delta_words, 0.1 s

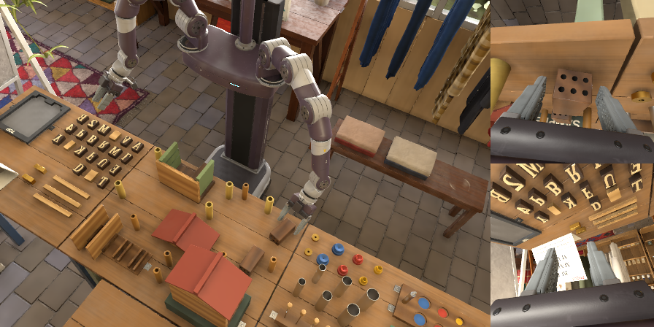R -523 1121 1129, -57 71 -41, 58 0 -81, 44. L 253 1321 710, -42 80 -43, 70 -1 -71, 74. Base. Camera 1352, 5 80 60, 100 -6 0

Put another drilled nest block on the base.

R right 0 L right 1 close 35 B500500500
